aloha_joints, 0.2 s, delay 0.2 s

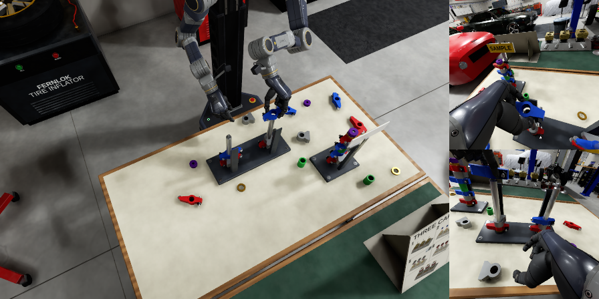R joints -24 -25 41 120 35 -59 15, 380 -242 106, 16 44 -88, 94 -35 0, 30, tips 15 15 124, 15 78 125, 6 44 74, -10 40 66, -21 39 59. L joints -25 56 -42 70 -5 -97 101, 546 -151 249, 25 -34 -91, -81 -59 0, 18, tips 15 -24 124, 15 -69 125, 6 -45 62, -10 -43 56, -22 -41 51. Torso joints 636. Base. Camera 1032 -596 1094, -45 21 -87, 47 88 -2
[-0.440, 0.984, -0.729, 1.225, -0.086, -1.694, 1.765, 0.19, 0.015, -0.024, 0.124, 0.015, -0.069, 0.125, 0.006, -0.045, 0.062, -0.010, -0.043, 0.056, -0.022, -0.041, 0.051, -0.414, -0.438, 0.707, 2.096, 0.611, -1.022, 0.268, 0.31, 0.015, 0.015, 0.124, 0.015, 0.078, 0.125, 0.006, 0.044, 0.074, -0.010, 0.040, 0.066, -0.021, 0.039, 0.059, 0.636, 0.000, 0.000, 0.000]

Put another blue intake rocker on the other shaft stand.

[-0.432, 0.917, -0.756, 1.194, -0.113, -1.613, 1.808, 0.03, 0.017, -0.041, 0.120, 0.018, -0.052, 0.120, 0.006, -0.045, 0.062, -0.011, -0.043, 0.056, -0.022, -0.041, 0.050, -0.414, -0.438, 0.707, 2.095, 0.612, -1.021, 0.267, 0.31, 0.015, 0.015, 0.124, 0.015, 0.077, 0.125, 0.006, 0.044, 0.074, -0.010, 0.040, 0.066, -0.021, 0.039, 0.059, 0.636, 0.000, 0.000, 0.000]
